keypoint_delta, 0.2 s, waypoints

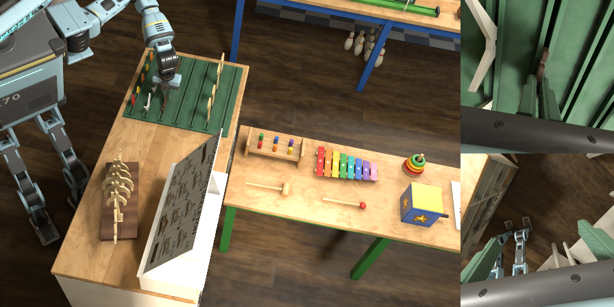R -680 1194 657, 0 100 0, -79 0 -61, 110. L -127 1529 1388, -1 100 1, 98 1 -18, 5. Base. Camera 1567, 8 81 58, 100 -9 0

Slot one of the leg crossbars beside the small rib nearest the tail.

R500500500 L500479497494500500504500499 B500500500
